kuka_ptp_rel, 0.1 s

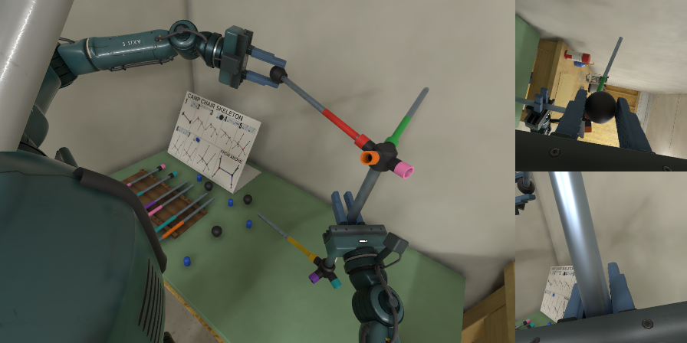R joints 20 29 -33 101 -43 18 -96, 535 -51 322, 59 77 25, 80 -60 -1, 18. L joints 101 70 -87 108 -45 28 48, 528 178 525, 55 -81 -19, 4 -20 98, 35. Torso joints 441. Base. Camera 121 -186 677, 57 55 -61, 74 -67 8

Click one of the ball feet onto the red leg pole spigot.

R: GRIP(0.3)
L: PTP_REL {A1 1.80, A2 -0.62, A3 -1.04, A4 -0.76, A5 -0.89, A6 2.30, A7 4.45}
L: GRIP(0.0)
